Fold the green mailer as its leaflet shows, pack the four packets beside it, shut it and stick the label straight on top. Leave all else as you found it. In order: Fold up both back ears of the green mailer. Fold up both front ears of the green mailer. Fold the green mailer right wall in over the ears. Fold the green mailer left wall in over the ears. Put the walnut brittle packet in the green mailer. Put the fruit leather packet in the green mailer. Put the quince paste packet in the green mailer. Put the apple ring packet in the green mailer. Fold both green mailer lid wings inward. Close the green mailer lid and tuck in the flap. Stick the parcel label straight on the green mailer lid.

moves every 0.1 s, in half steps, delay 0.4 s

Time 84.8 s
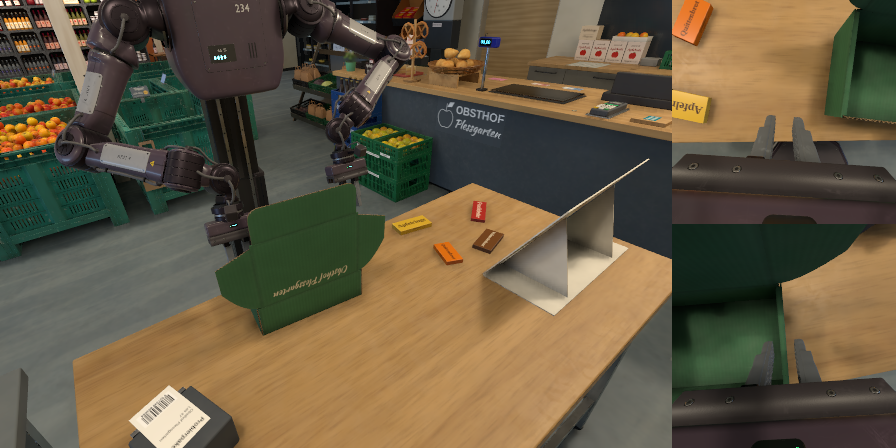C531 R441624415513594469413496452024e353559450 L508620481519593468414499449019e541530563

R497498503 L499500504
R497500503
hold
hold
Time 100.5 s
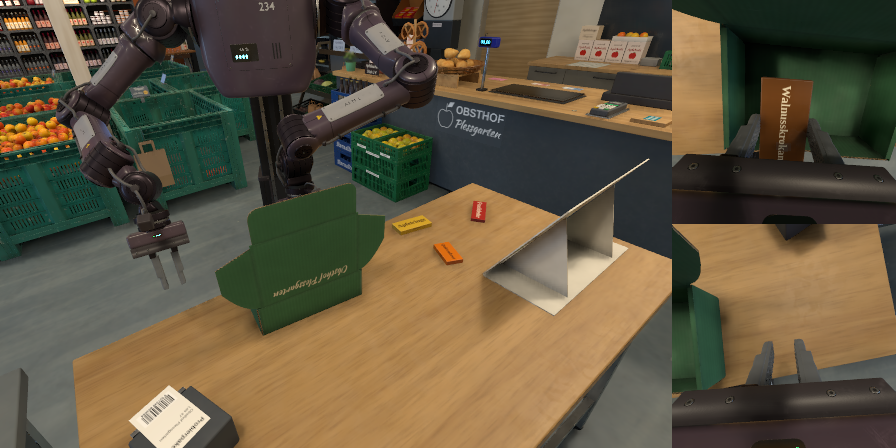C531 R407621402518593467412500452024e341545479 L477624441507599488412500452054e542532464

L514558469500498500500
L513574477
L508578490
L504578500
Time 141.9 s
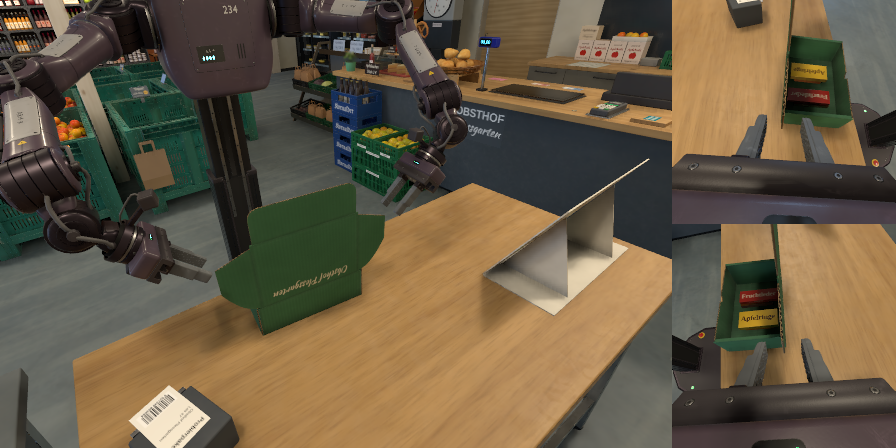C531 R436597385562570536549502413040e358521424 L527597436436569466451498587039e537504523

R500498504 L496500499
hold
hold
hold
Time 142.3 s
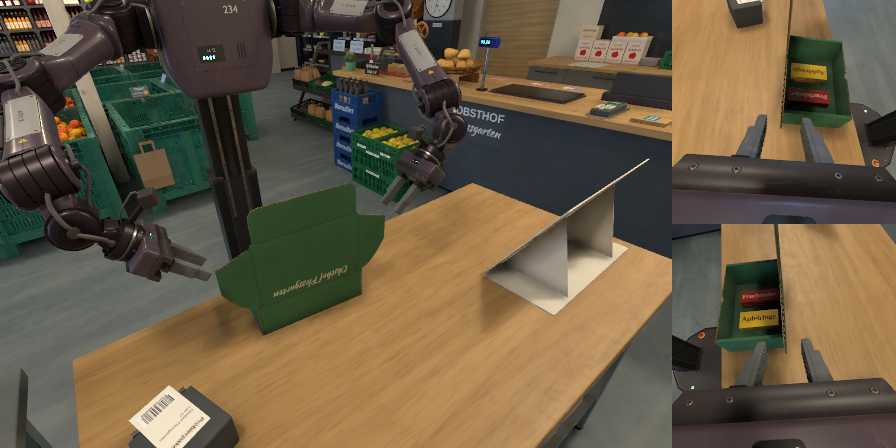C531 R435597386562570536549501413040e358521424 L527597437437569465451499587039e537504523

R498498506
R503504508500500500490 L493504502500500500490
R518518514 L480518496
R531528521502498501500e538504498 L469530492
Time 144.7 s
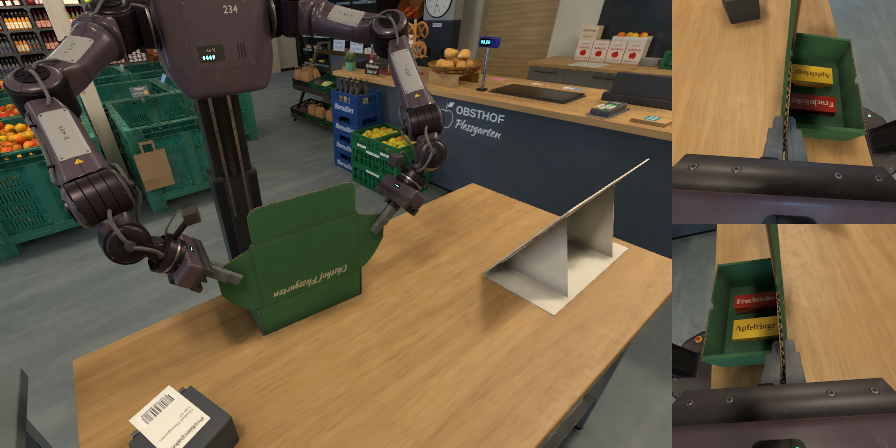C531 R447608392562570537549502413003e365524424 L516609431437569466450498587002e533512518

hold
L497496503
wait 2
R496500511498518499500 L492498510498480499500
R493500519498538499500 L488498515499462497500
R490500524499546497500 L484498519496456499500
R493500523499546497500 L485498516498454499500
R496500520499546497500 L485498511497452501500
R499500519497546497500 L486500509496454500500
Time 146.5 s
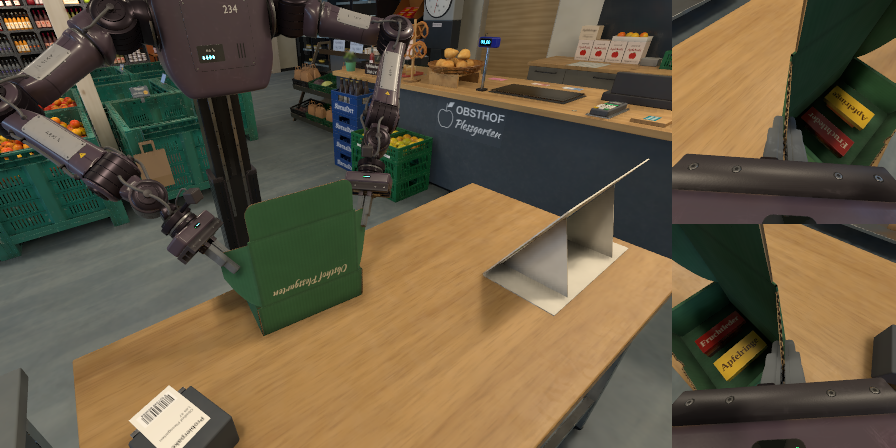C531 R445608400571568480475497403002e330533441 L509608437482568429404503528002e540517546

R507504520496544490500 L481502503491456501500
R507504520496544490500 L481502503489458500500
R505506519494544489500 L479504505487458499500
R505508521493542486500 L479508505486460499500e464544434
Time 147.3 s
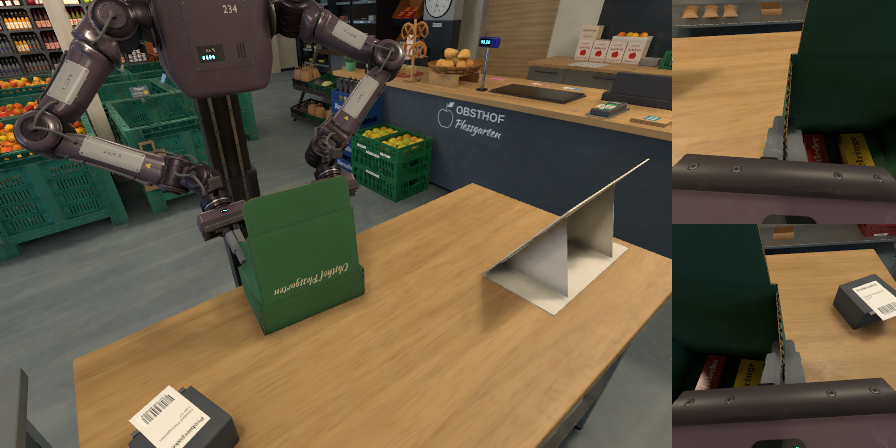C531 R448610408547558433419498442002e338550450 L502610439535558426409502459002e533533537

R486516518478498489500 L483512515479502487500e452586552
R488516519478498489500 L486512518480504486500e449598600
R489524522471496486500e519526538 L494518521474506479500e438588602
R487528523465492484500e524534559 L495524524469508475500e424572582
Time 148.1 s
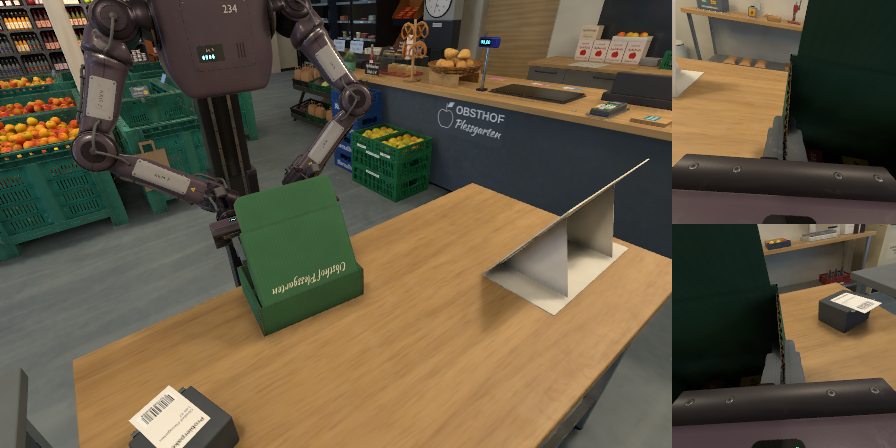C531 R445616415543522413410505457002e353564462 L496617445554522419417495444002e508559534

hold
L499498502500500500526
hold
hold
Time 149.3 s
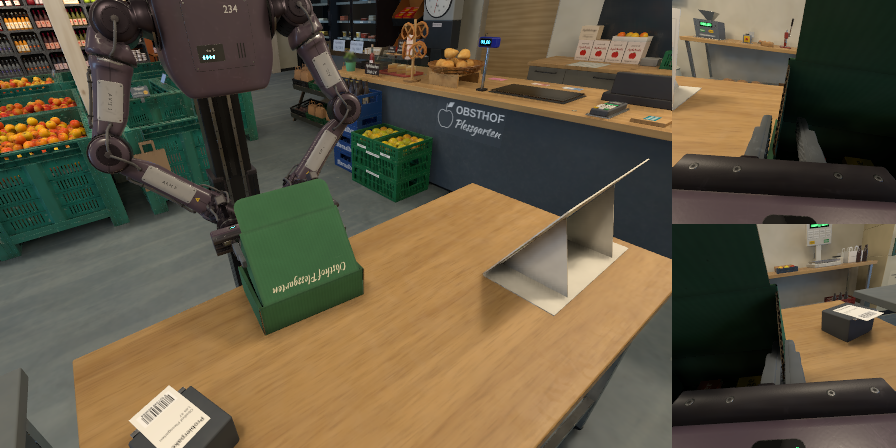C531 R444619418546510412411503454002e355567468 L496619447552511416415497447028e502565541

L464492559498516499500e503500574
L469492557498532499500e536478577
L503492553500544500500e574448573
L541494549501552503500e601420559
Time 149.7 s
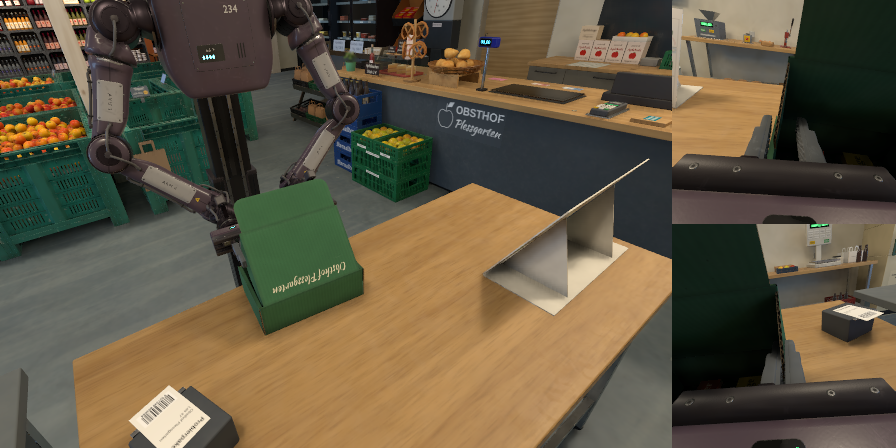C531 R444619418546510412411503454002e355567468 L493619451552511416415497447028e500566546

R500500500 L551494540504546517500e602404542
L543490528513536533500
L532484517518526542500
L523482511520518547500
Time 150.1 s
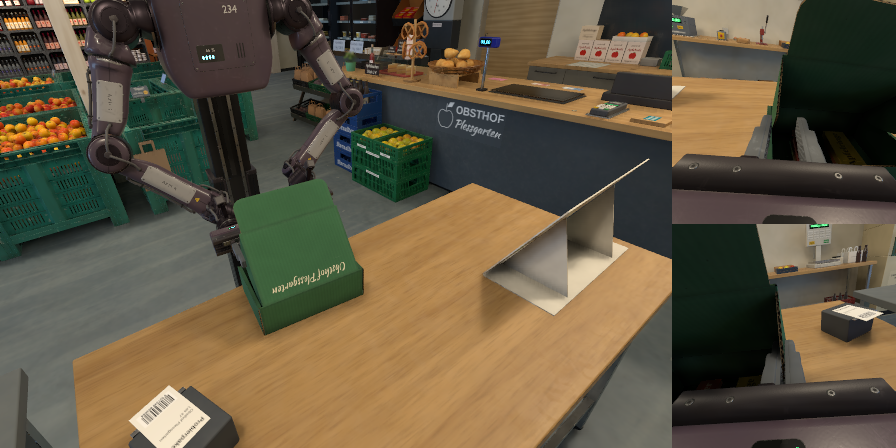C531 R443619418546510412411503454002e355568468 L489617463534511406406497466028e507561563

L517482507524514548500
L513480505524512548500
L512480503524510548500
L508480501524508548500
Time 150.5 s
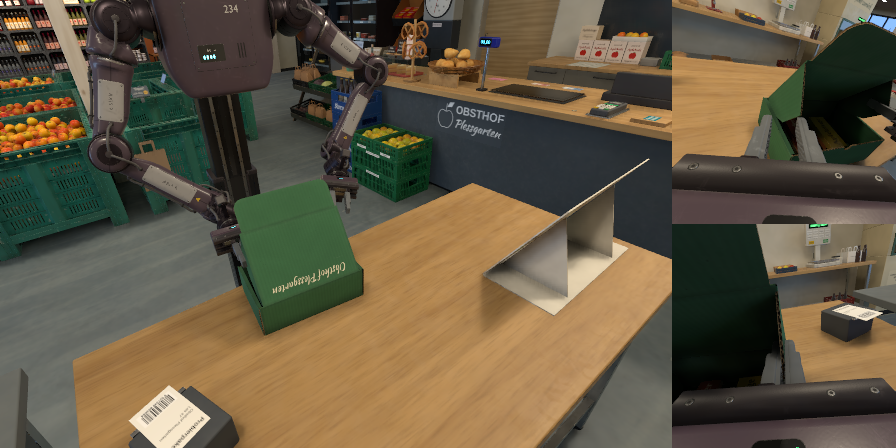C531 R444619418546510412411503454002e355567468 L499615470503522402403477492028e526541571

L505480498524508548500
L501480496525508546500
L498480495525508546500
L496478494524510548500
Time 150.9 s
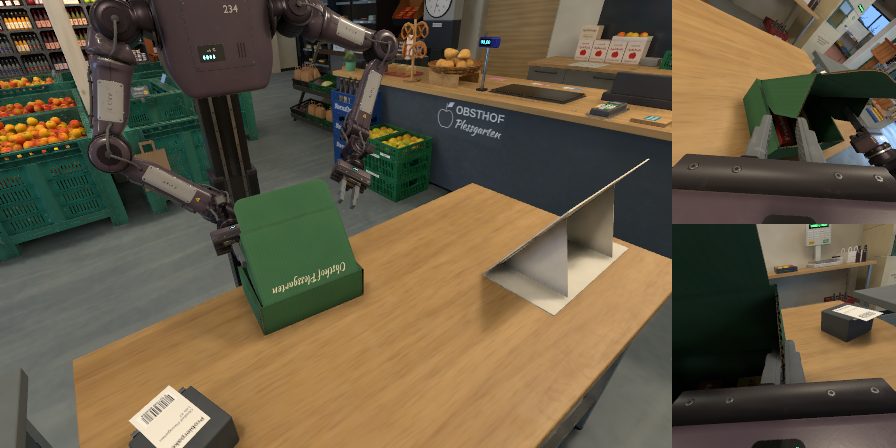C531 R444619418546510412411503454002e355567468 L502611471483536408418444493028e533525575

L494480493526510549500
L491480490524508548500
L488478487524508548500
L484476485524508548500
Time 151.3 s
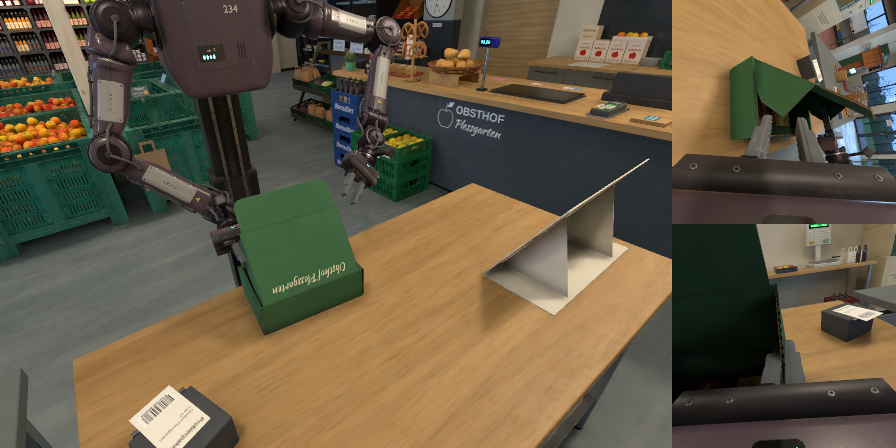C531 R444619418546510412411503454002e355567468 L503607470463543418442420484028e535518576

L484476485525508546500
L482478484525510546500
L481476482524510548500
L481476482524508548500
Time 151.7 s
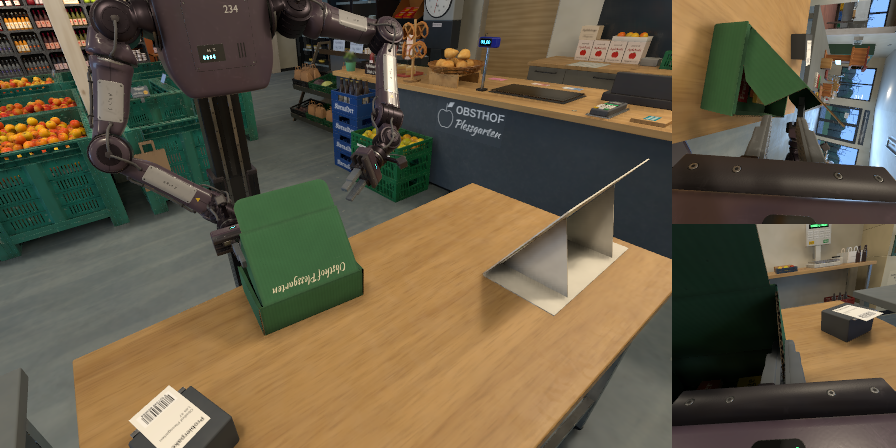C531 R444619418546510412411503454002e355567468 L502603468442539429474408470028e536519573

L481476482524508548500
L481476482524508548500
L482476480523508546500
L483476483522508543500
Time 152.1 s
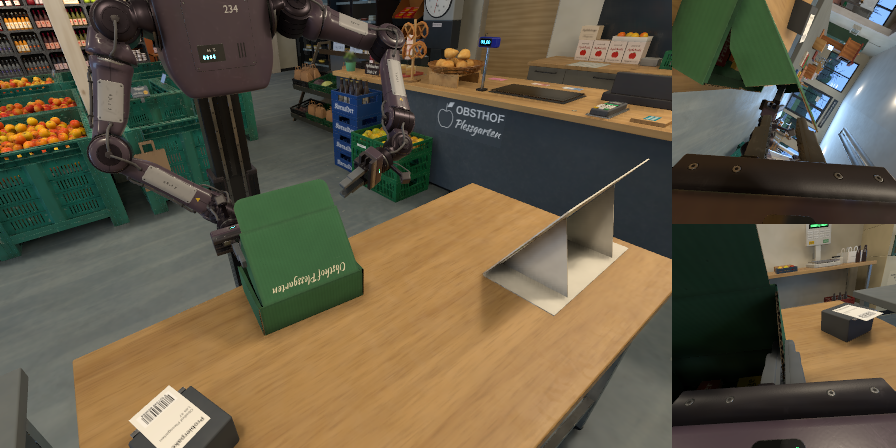C531 R444619418546510412411503454002e355567468 L499598465425527440505412453028e536524566

L489484489514504529500
hold
L497498501
hold
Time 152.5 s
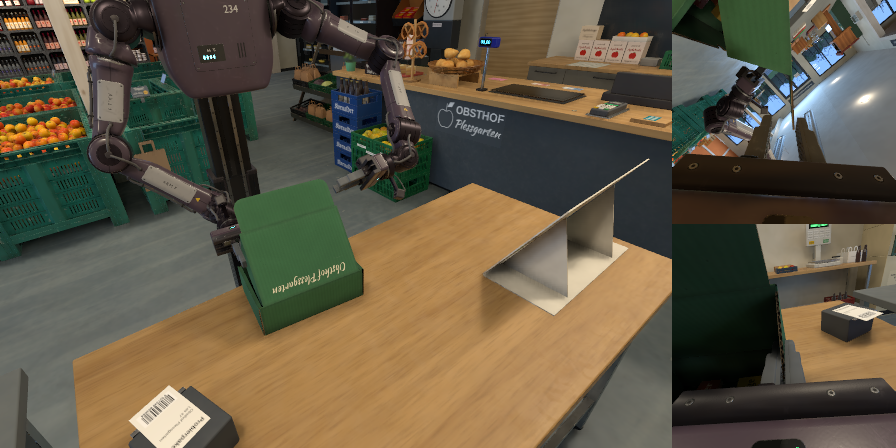C531 R444619418546510412411503454002e355567468 L495593460415508448532429437028e535531557

hold
hold
L496498499
L496500499
L496500499
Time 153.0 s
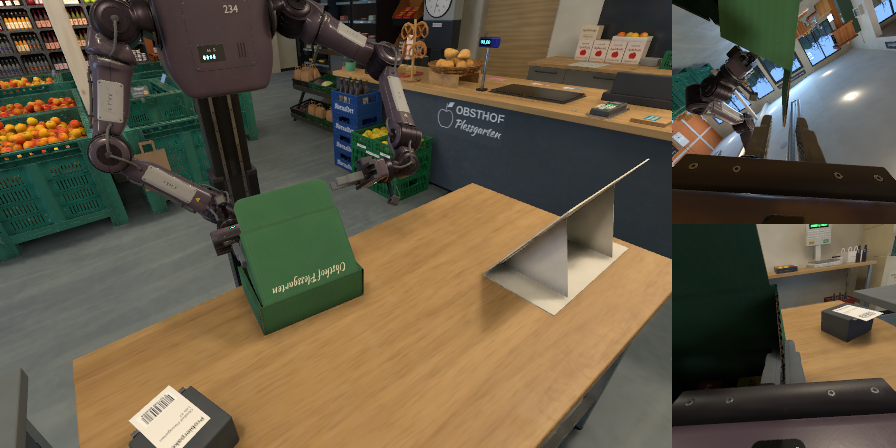C531 R444619418546510412411503454002e355567468 L494591459413500450539438432028e533534555

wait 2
L484498487502504501500
L470500477
L463500474500502500500
L465500480500502500500
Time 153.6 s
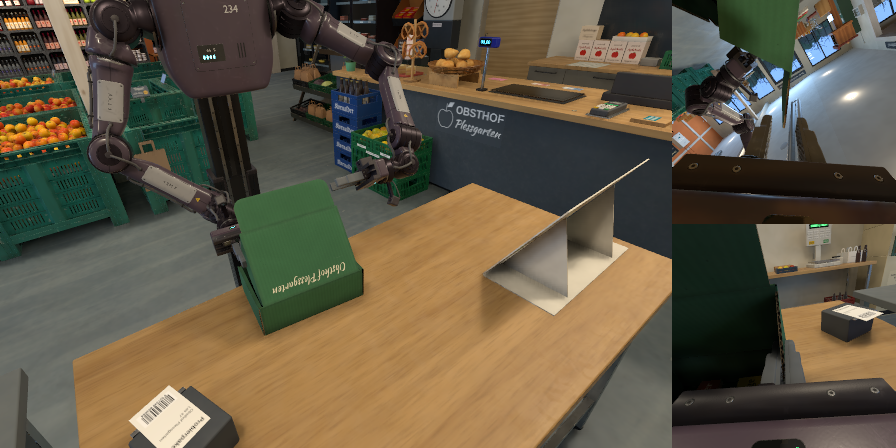C531 R444619418546510412411503454002e355567468 L494591459413500450539438432028e533534555

L477498489
hold
hold
hold
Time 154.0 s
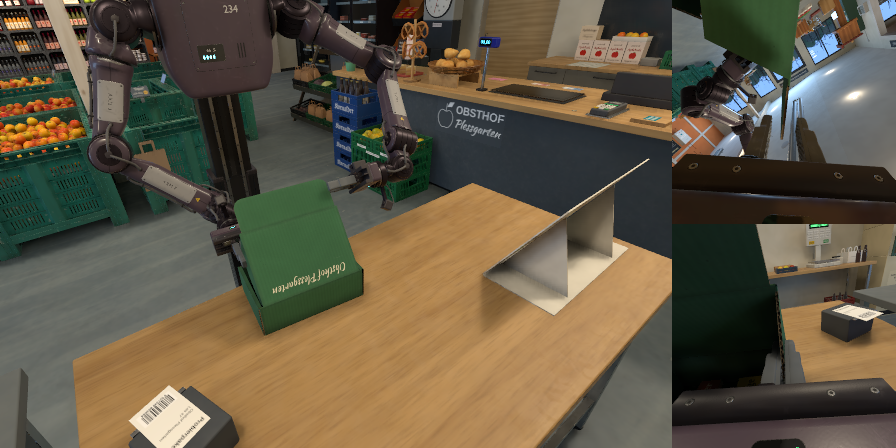C531 R444619418546510412411503454002e355567468 L488591454412500452538439431028e532536551

hold
L497498501500500500472
hold
hold
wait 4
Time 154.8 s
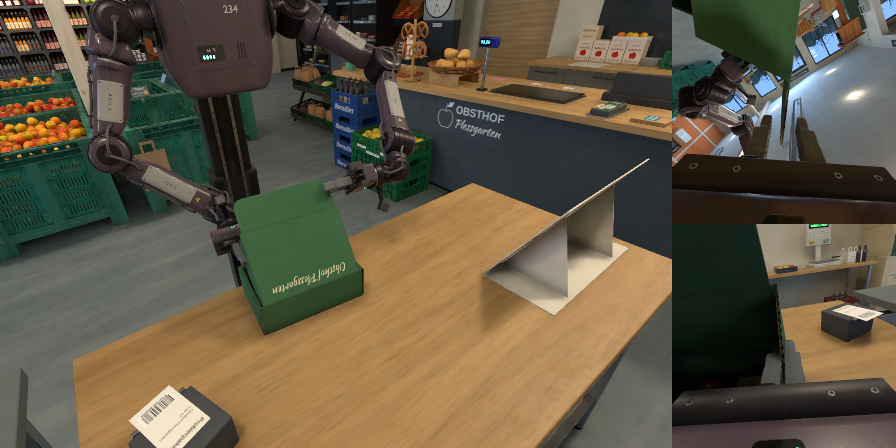C531 R444619418546510412411503454002e355567468 L487591453412500453538439430028e532537550

hold
hold
hold
R497500501501500498512 L497500501498500499500
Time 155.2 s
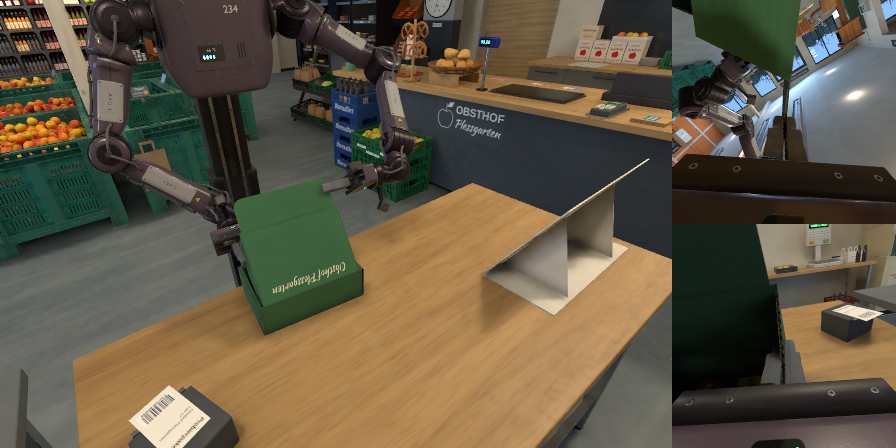C531 R444619418546510412411503454002e355567468 L487591453412500453538439430002e532537550

L497500501497500497500
R493500506
R489498517e488504515
R478494539e473506535
R469492557500498500500e460504542
R465492561500482500500e438488527
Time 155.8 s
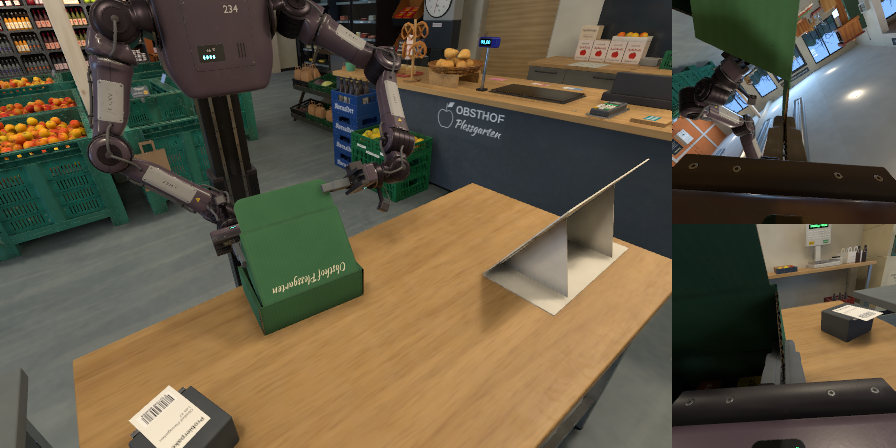C531 R444619418546510412411503454004e355568468 L487591453412500453537438431001e532536550

R464492552500466500500e419466494
R448492516499454497500e405440452 L496500500
R433496480503448499500e405414424 L495502502497500497500
R439502448518454503500 L490510509479500487500
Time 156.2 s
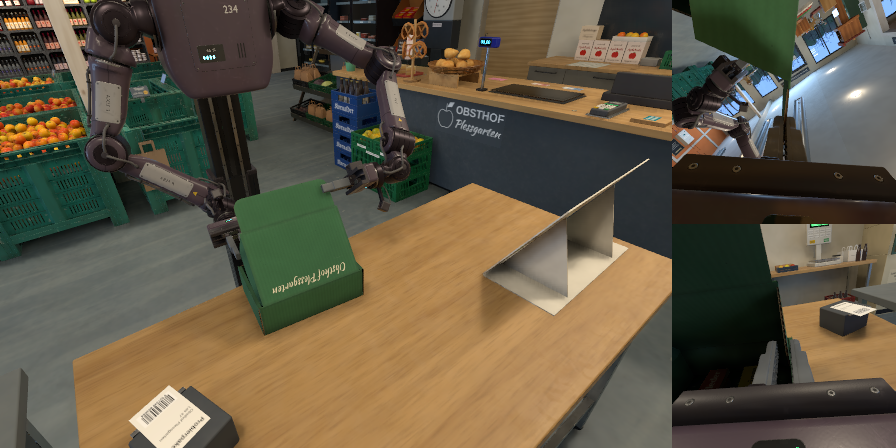C531 R439618427548511413413503452014e349568474 L487591453412500453537438431001e532536550

R458506427535466510500 L486520518461500478500
R480506419546480514500 L487526523455500473500
R498504418553492519500 L487528521451500472500
R512504421554498521500 L491528518451500472500
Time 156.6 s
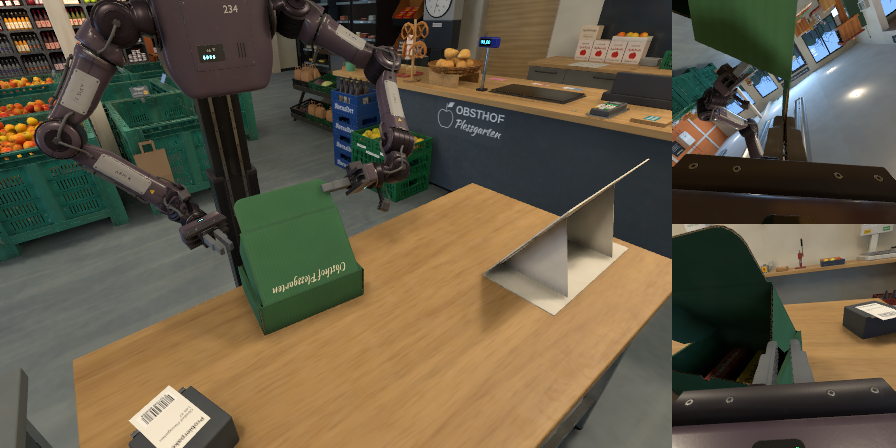C531 R427617428575513435434505425014e330556467 L486592454412500453536434434001e532536550

R519506426552498521500 L492528516451500472500
R530510435552498521500 L492530514449498471500
R544512444553498523500 L493532512449498471500
R555514453553498523500 L494532509451500472500
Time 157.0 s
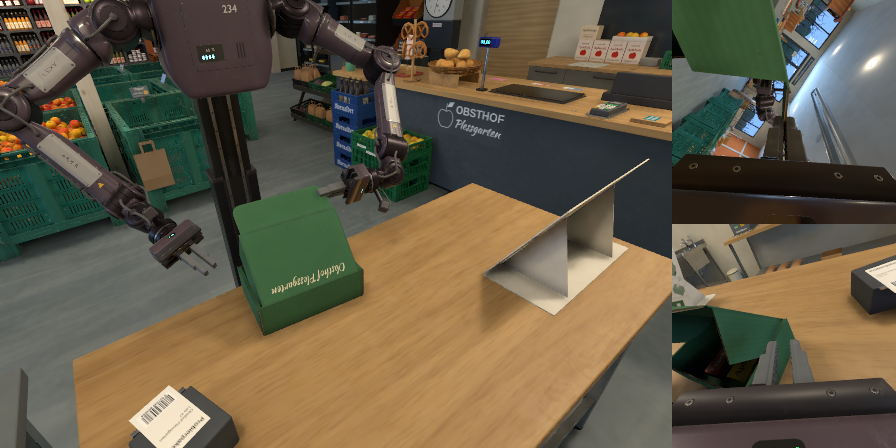C531 R424619410579541454442527423014e320536453 L484597458412500453521411461001e532536551

R560514457552498521500 L497530507453500473500
R562514464548498519500 L498528506456500476500
R560512472544500520500 L499526504459500477500
R569518493536500517500 L499522502459498477500
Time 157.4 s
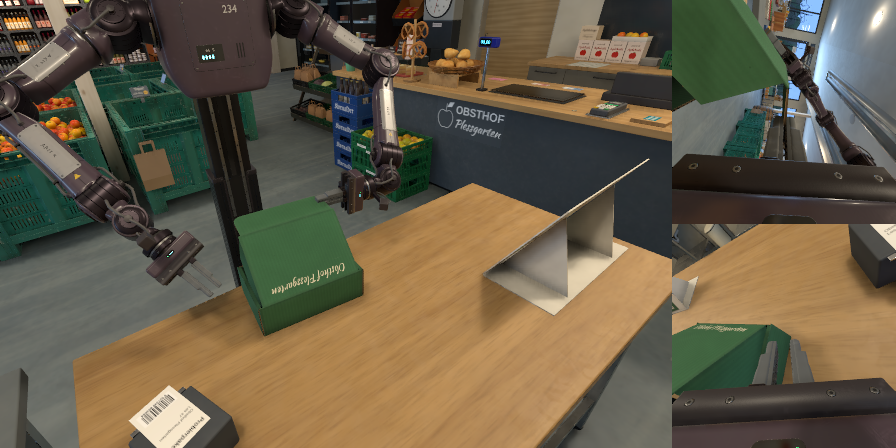C531 R433621396571567477437546437014e326532443 L482604461412500453502400497001e531538550

R585526519526500510500 L501520496458498477500
R593536541514498508500 L504518495458500477500
R593538552505500504500 L505514493459500477500
R564536549 L504514491459500477500
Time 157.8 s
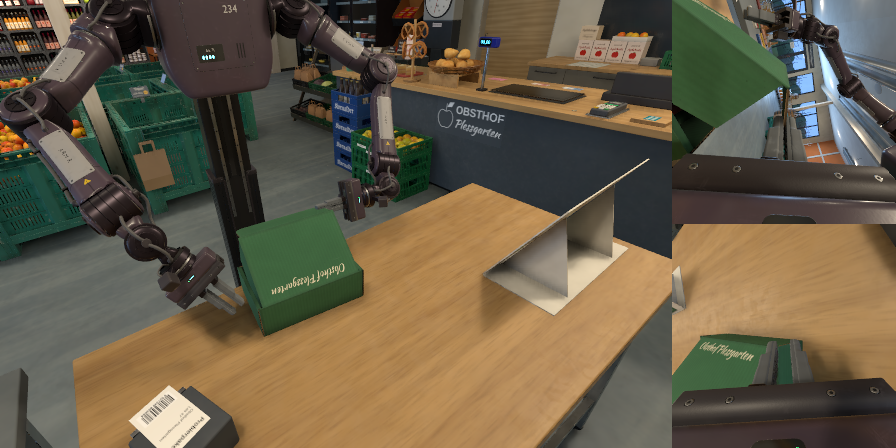C531 R447625388561579504430556456014e350535432 L482611461412500453484406530001e529541546

R519530538 L504512489458500477500
R491520522 L504508491466500482500
R490508509 L499502497484500492500
L495494502507498505500
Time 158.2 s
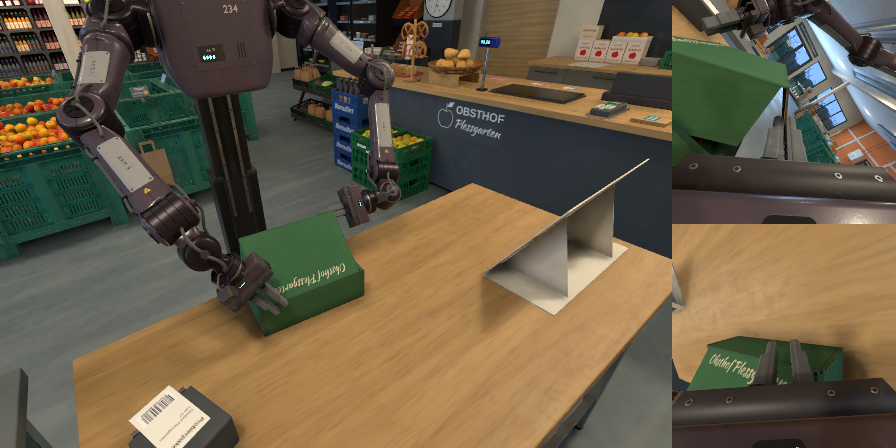C531 R467633396558580512428558461014e376539432 L483615459412500453469424557001e527544543

L492488510530498516500
L490482513542498523500
L490480513545500527500
L494484510535500520500
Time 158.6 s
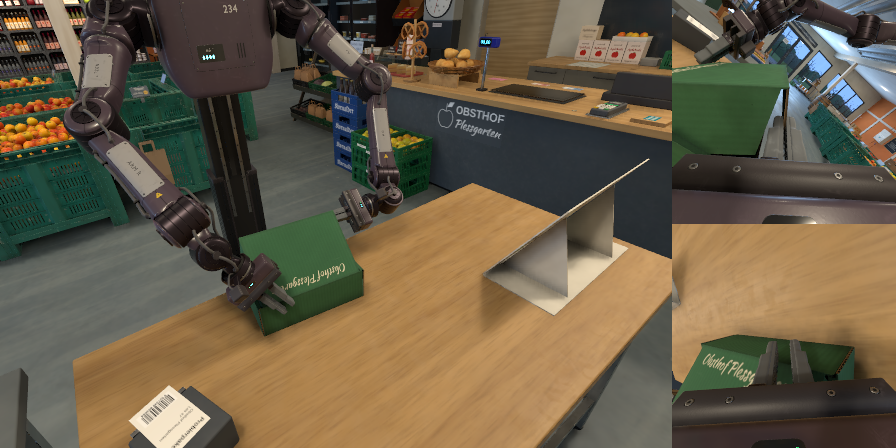C531 R468636400558581512428557461014e377541434 L484616458412500453463438570001e524546540

L496492505516500508500
hold
L497498501
hold
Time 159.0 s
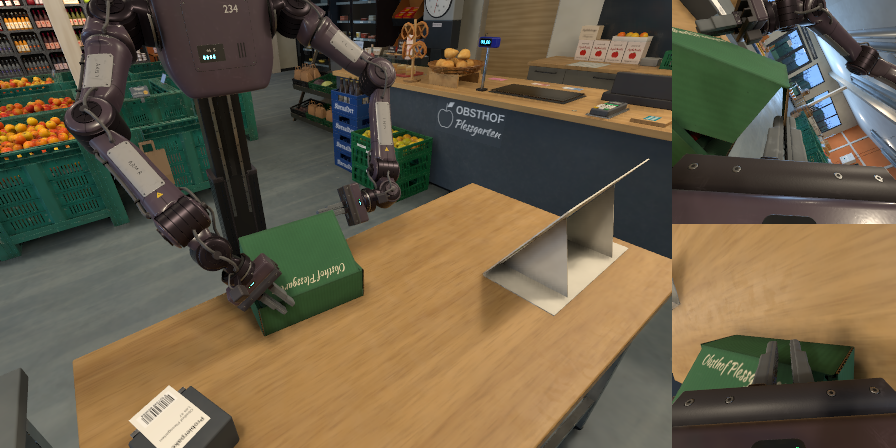C531 R468637400558581511428557461014e378541434 L482613461412500453475415546001e527543543

L497496503507500505540
L496490505520500510540
L502480507532498517540
L514470508539500522540
L532466513541500523538
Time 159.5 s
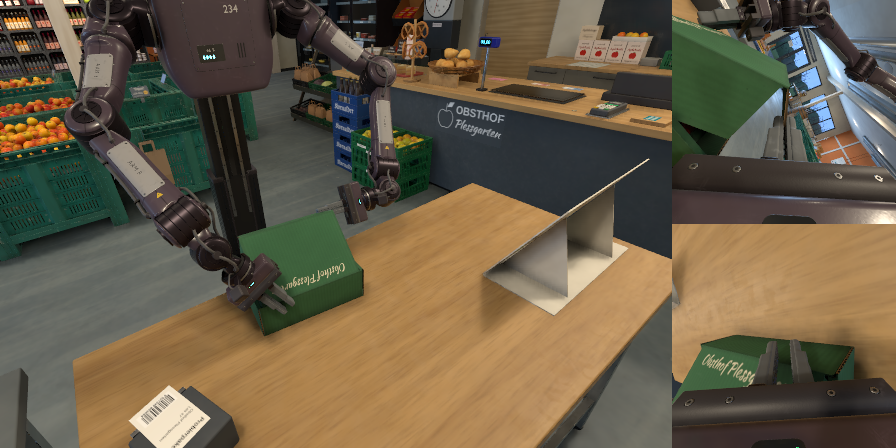C531 R468637400558581512428557461014e378541434 L482612461412500453478412542001e528542544

L552464516537500521500
L541458523535492516500
L508444523536478508500
L481434520538468502500e519434594
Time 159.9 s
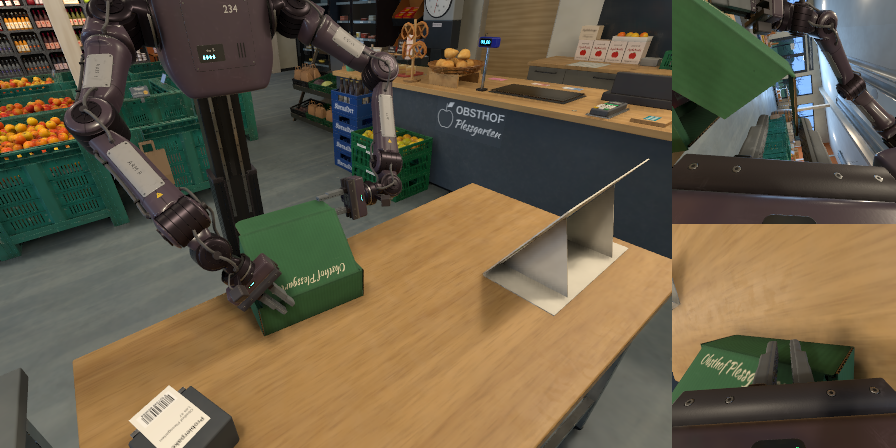C531 R468637400558581512428557461014e378541434 L484608462412500452491402518043e530540548

L469434513538464502500e513430582
L462444498538462502500
L456460476538462502500
L450474459538464502500
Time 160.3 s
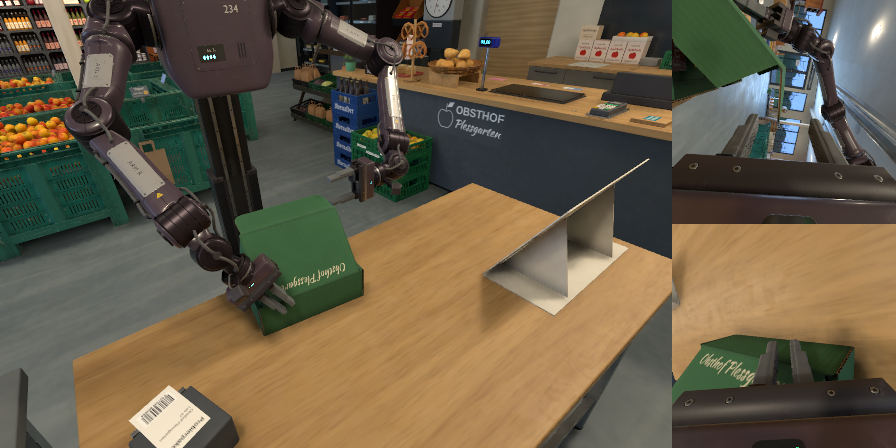C531 R468637400558581512428557461014e378541434 L490597467418506443500401489059e534532560

L443486447539464500500
L439492442539464500500
L440494440540462501500
L440494440540462501500
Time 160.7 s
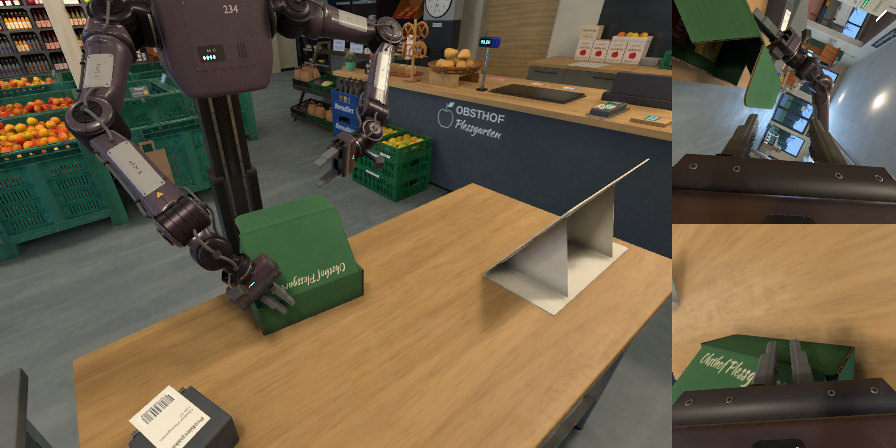C531 R468636400558581512428557461014e378542434 L482587464437525427509408461059e536519574

L438496439539464500500
L435500436533468498500
L434510429522478498500e467556373
L444514439512488498500e465540398
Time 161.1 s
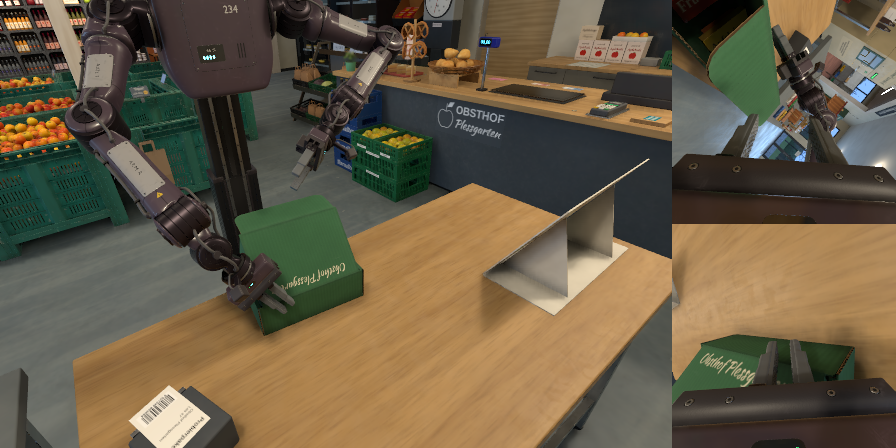C531 R468637400558581512428557461014e378541434 L469585451458548423524424439059e536524568

L471508471504496500500
hold
hold
L500498504
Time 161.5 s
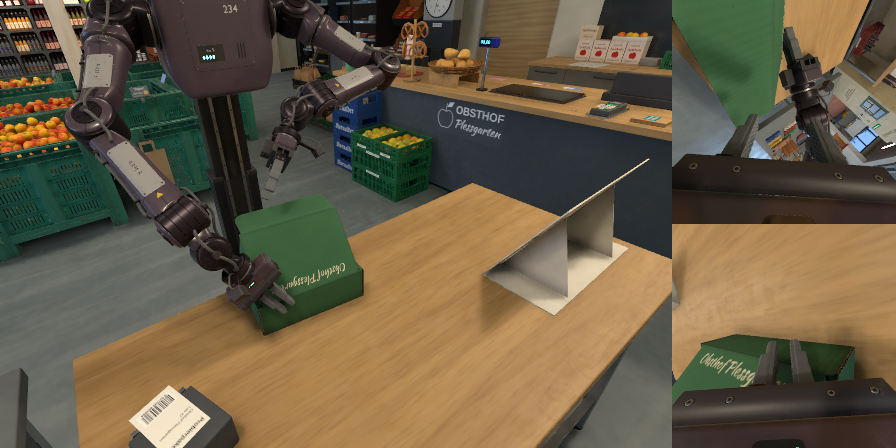C531 R468637400558581512428557461014e378541434 L455586436473564428537438431059e531538544

hold
hold
L496528511495500496500
L494556521491502494500
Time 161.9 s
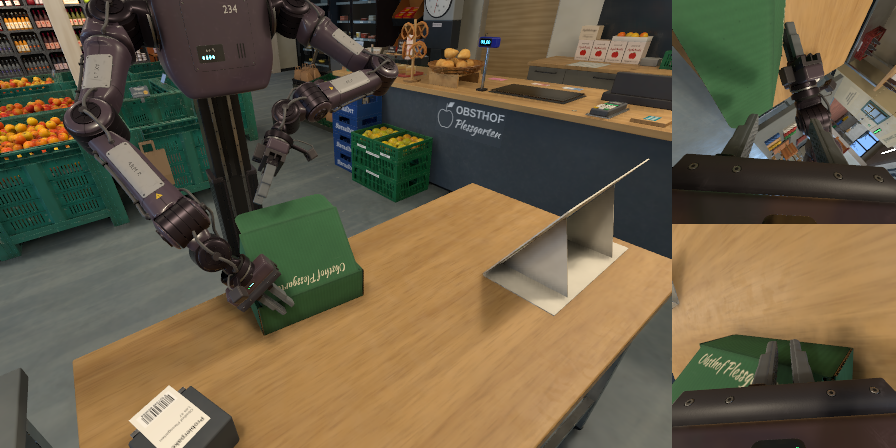C531 R468637400558581512428557461014e378542434 L453587434473564428538438431059e528540538

L497558518493502497500
L502546505
L503534497
L505524493
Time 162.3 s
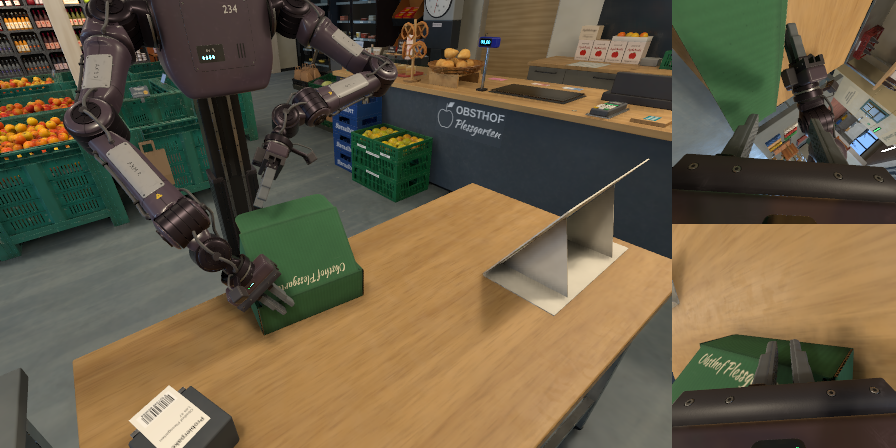C531 R468637400558581512428557461014e378542434 L452591435474564427536436432059e528541539

L507522488
L510522485
L511520483
L512518481
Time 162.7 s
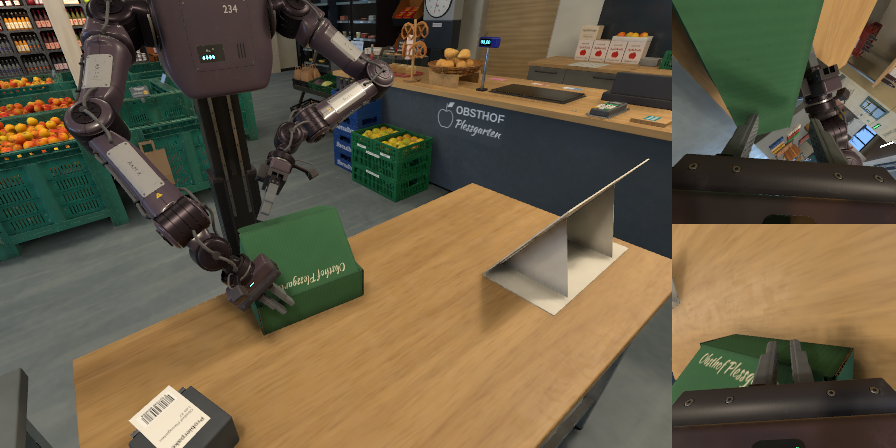C531 R468637400558581512428557461014e378542434 L452600436474562426535435433059e526544541

L512514481
L510508485
L506504490
hold
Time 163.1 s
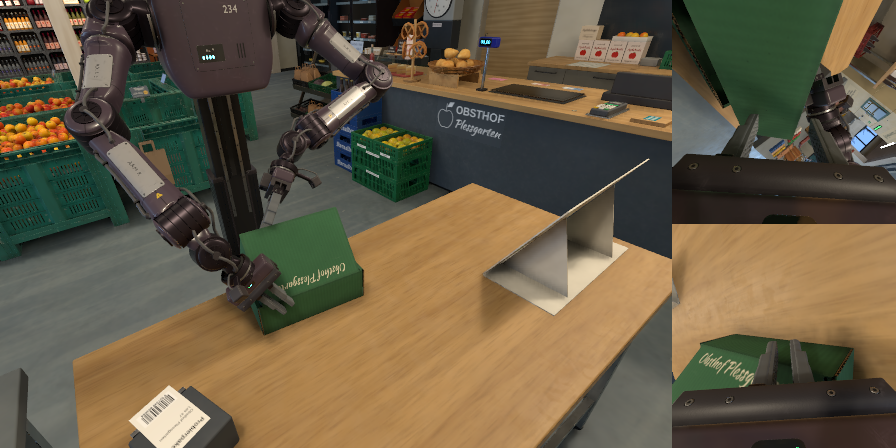C531 R468637400558581512428557461014e378542434 L454605433473562426535435433059e525546540

hold
hold
R499498504500500500511 L500506504497498497476
L496512509495498496500
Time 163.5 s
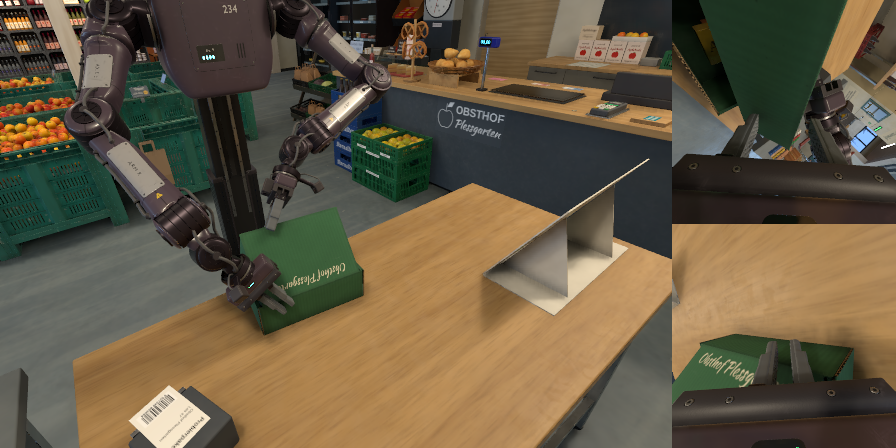C531 R468637400558581512428557461014e378542434 L455607430474562426535435433059e524546538

L497512507495498496500
L499508504491498494500
L497512507486500492500
L493522512480500490500e488514504
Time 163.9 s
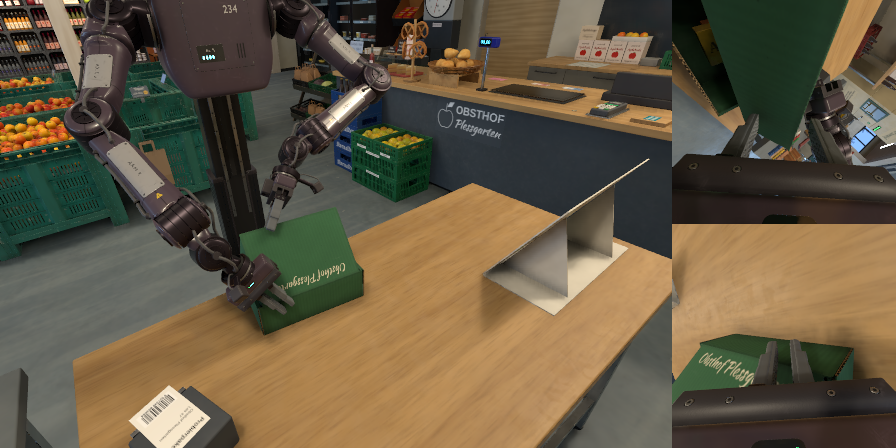C531 R468637400558581512428557461014e378542434 L455608431475561425535434434059e524546538

L492532516477498489500
L491536518474498485500
L491538518472500484500
L492540516472500484500
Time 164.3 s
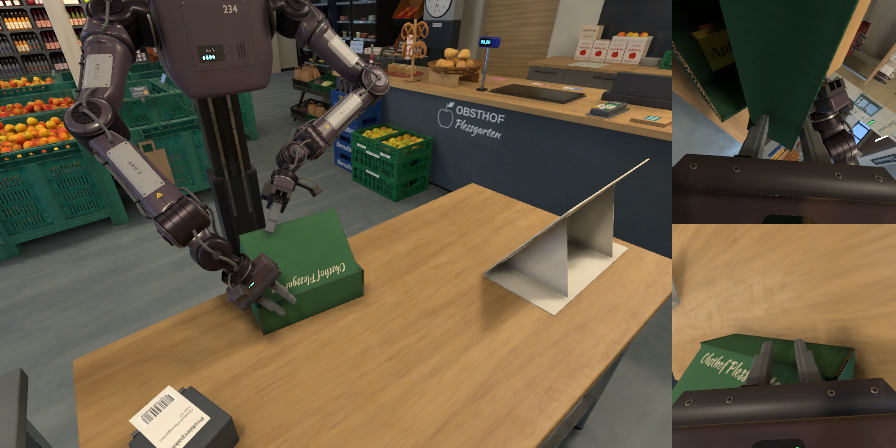C531 R468637400558581512428557461025e378542434 L454610432477556421532427439036e523548540

L493540512472498484500
L494536510477498487500
L494522510504500501500
L491508512530500516500
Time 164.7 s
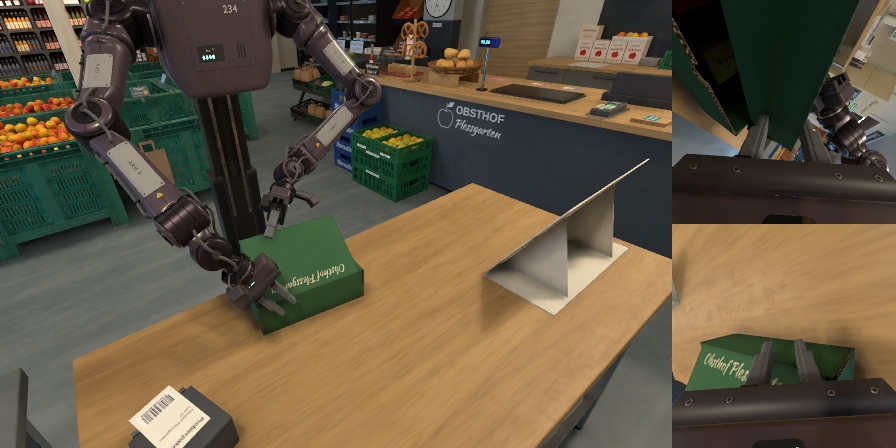C531 R468637400558581512428557461025e378542434 L452618436482542411524414455036e517554542

L491504512544500524500
R497492501 L493508512548500525500e536468491
R493454491501504498500 L494514510544500524500e528474483
R484418481503510497500 L494520510541500523500
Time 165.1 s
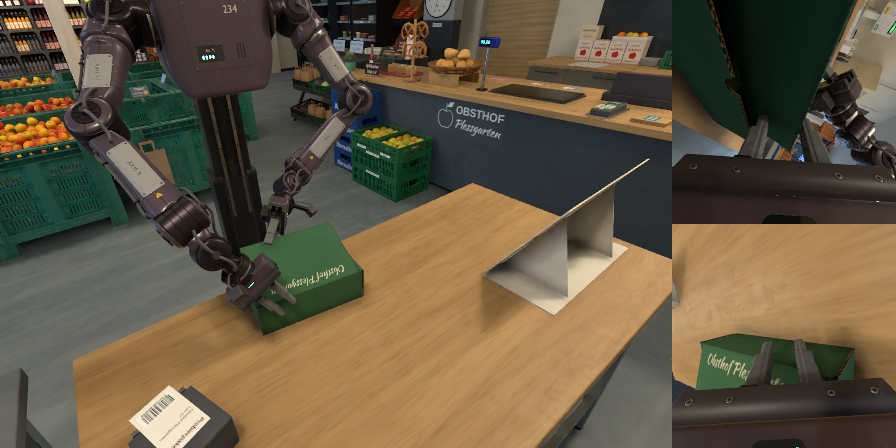C531 R468637400558581512428557461025e378541434 L451624439484538409522411459036e511559543

R448422479509520493500 L494524510534500518500
R413446487514528491500 L496526509527500513500
R392466490517532490500 L497526507516500508500
R392472491518534488500 L496524505509500504500
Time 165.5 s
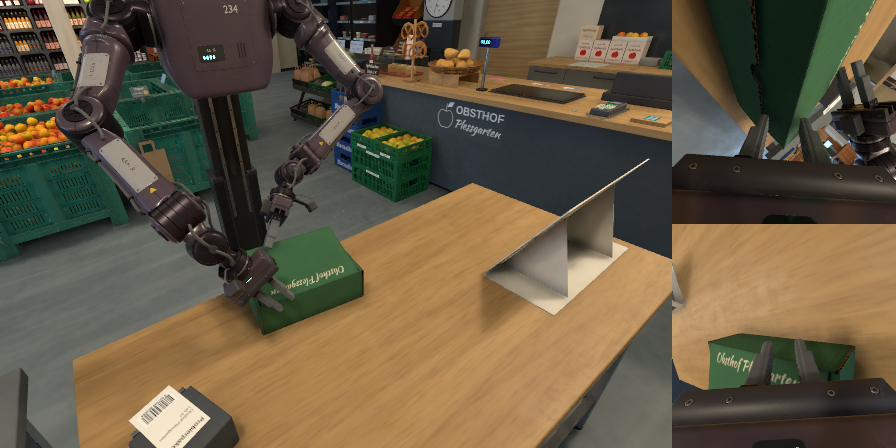C531 R467630398559580511427558463025e375540433 L449627441475562426536435433036e518553542

R392476491518534488500 L497522503504502501500
R392476491518534488500 L499518502
R392474491518534488500 L501512503500500500500
R393474492518534488500 L501502503
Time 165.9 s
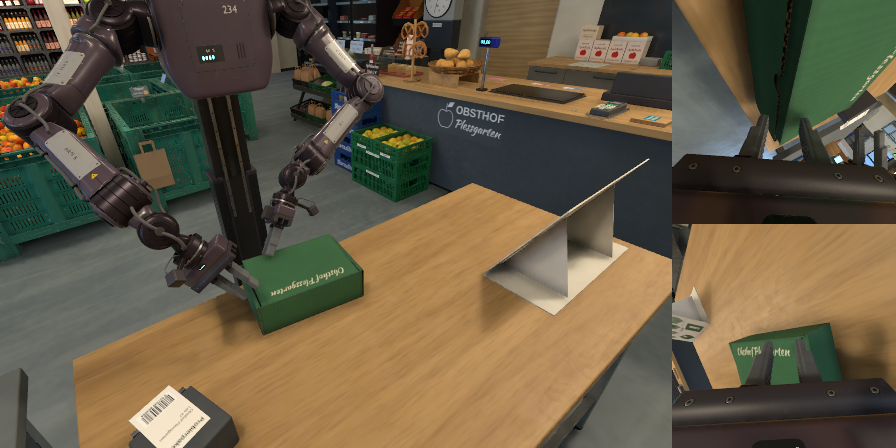C531 R448620395566575506426566486025e351538433 L449633442469571437542451424036e518553539

R392476491518534488500e428450536 L501484503
R392476490518534488500e438444531 L502466501501502498500
R392476491517534490500 L510444496499512491500
R392476491517534490500 L517432490497524481500
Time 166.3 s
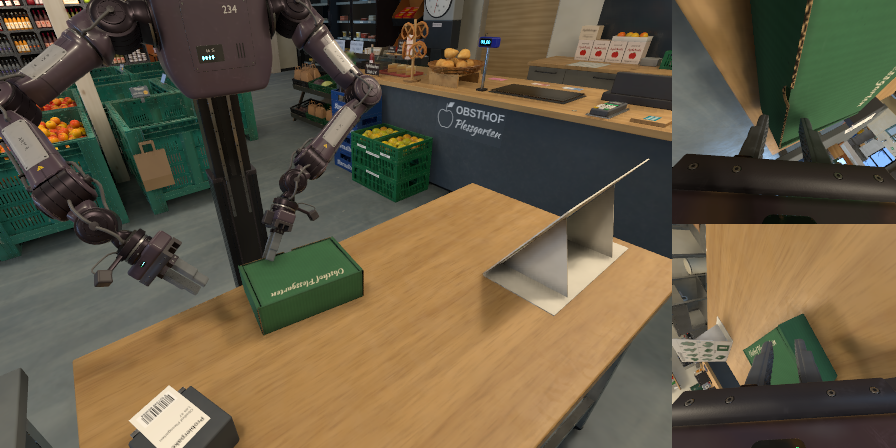C531 R423614393573569497432572514025e327533442 L448636442468571438541451423036e517554538

R393474492518534488500 L526440482495534474500
R392474491518534488500 L530456479495542470500
R392476491517534490500 L532468478496544466500
R398478492514532491500 L532472478496544466500e515456450
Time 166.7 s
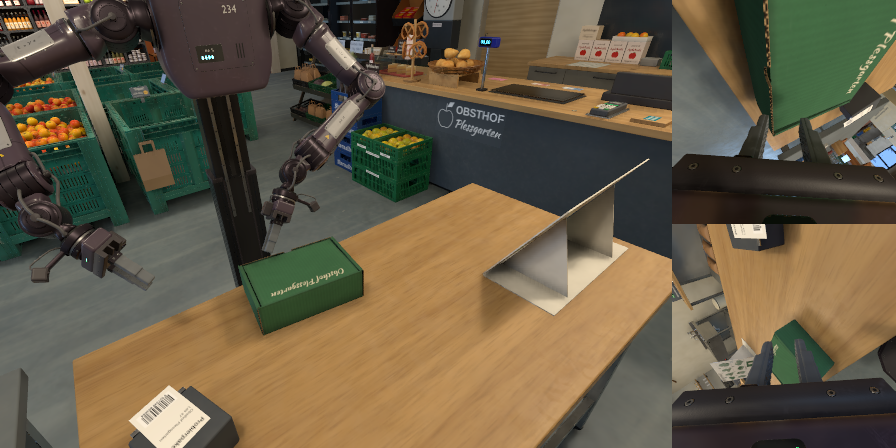C531 R399609391576564486446574540025e312520451 L450627442468573440534449421035e520551538

R437486496509520493500 L532472478496544466500
L533472481496544466500
R500498500 L533472481495544468500
L534474479495544468500
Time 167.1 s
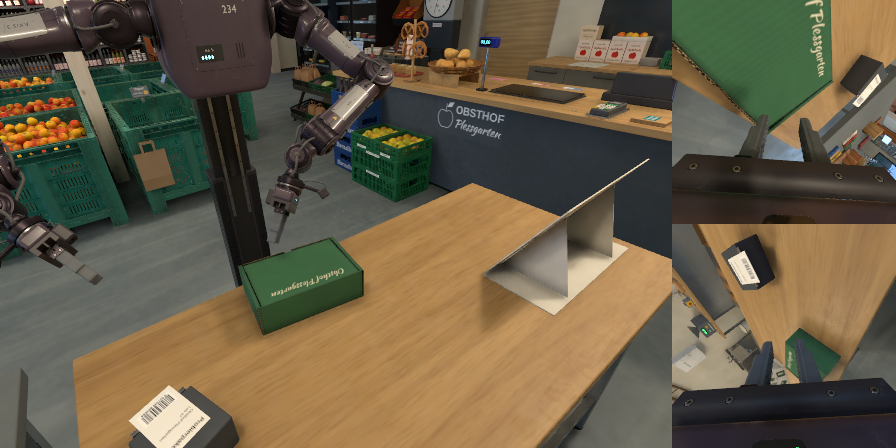C531 R375604389576560475465570562025e306504455 L456618437468578447495442418035e525542531

L532472478496542466500
L532472478496542466500
L534472479496544466500
L534470479495544468500
